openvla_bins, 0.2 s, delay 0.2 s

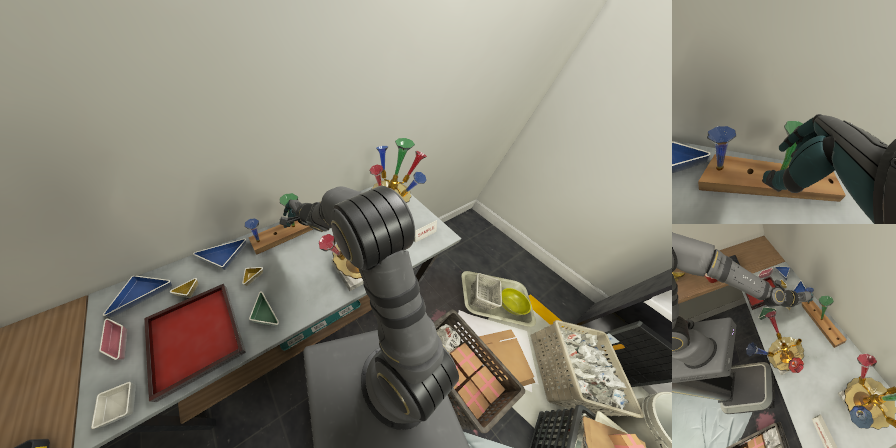R -166 -16 777, -54 50 68, -15 -85 51, 20, tips 13 16 105, 13 62 105, 5 36 62. Camera 768, 3 -65 -76

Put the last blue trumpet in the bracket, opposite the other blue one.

105 139 148 113 123 147 64 128 128 128 128 128 128 128 128 128
